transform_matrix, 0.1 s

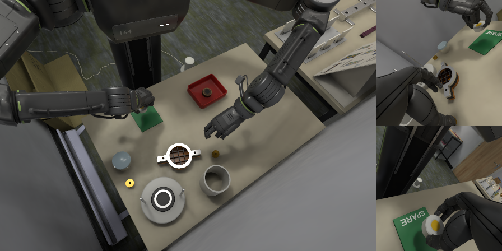R 266 -77 79, 1 -1 -100, -62 78 -1, 32, tips 13 17 104, 20 63 105, 4 61 105, -8 34 48, -18 34 43. L 450 118 125, -1 0 -100, -15 99 0, 52, tips 12 -7 104, 20 -71 106, 6 -72 105, -8 -34 55, -17 -33 50. Base. Camera 640 -125 722, -35 24 -90, 38 92 10
right matrix: -0.784 -0.620 0.007 0.266 -0.620 0.784 -0.006 -0.077 -0.001 -0.009 -1.000 0.079; gripper: 0.032; thumb: 0.013 0.017 0.104; index: 0.020 0.063 0.105; middle: 0.004 0.061 0.105; ring: -0.008 0.034 0.048; little: -0.018 0.034 0.043
left matrix: -0.988 -0.155 -0.013 0.450 -0.155 0.988 -0.002 0.118 0.013 0.000 -1.000 0.125; gripper: 0.052; thumb: 0.012 -0.007 0.104; index: 0.020 -0.071 0.106; middle: 0.006 -0.072 0.105; ring: -0.008 -0.034 0.055; little: -0.017 -0.033 0.050
base: 0.000 0.000 0.000

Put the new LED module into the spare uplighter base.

right matrix: -0.947 -0.321 0.004 0.296 -0.321 0.947 -0.003 -0.081 -0.003 -0.004 -1.000 0.114; gripper: 0.017; thumb: 0.015 0.046 0.095; index: 0.018 0.046 0.101; middle: 0.004 0.047 0.100
left matrix: -0.865 -0.503 -0.001 0.508 -0.503 0.865 -0.003 0.093 0.003 -0.002 -1.000 0.136; ring: -0.008 -0.033 0.055; little: -0.018 -0.033 0.049
